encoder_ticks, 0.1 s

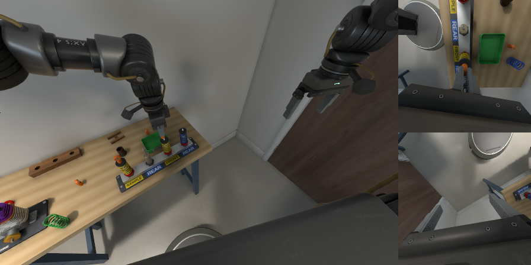R joints -10 137 18 126 -61 37 148, 375 -416 304, 0 0 -100, 0 100 0, 110. L joints 114 4 -111 93 -69 23 97, 515 41 174, 0 0 -100, 99 14 0, 7. Torso joints 740. Base. Camera 126 -19 584, 64 -16 -75, -23 -97 0
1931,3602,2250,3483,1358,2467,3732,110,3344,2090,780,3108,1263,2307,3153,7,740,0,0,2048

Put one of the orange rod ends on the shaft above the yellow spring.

1931,3603,2250,3483,1358,2467,3732,110,3341,2088,780,3107,1263,2305,3155,0,740,0,0,2048
